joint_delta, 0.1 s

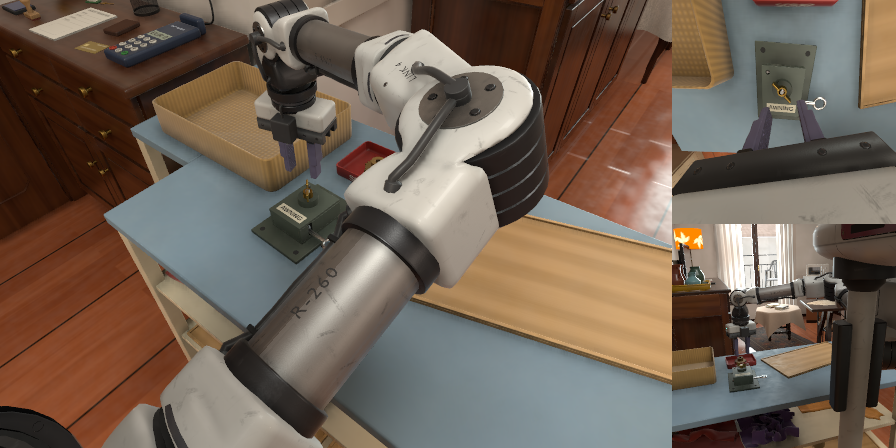R joints 6 109 -99 87 -72 80 59, 700 349 132, 4 4 -100, 33 -94 -2, 36. Torso joints 575. Base. Camera 340 -130 576, 48 54 -70, 72 -70 -5

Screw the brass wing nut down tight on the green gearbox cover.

R582504582632436488572540 T501 B500500500
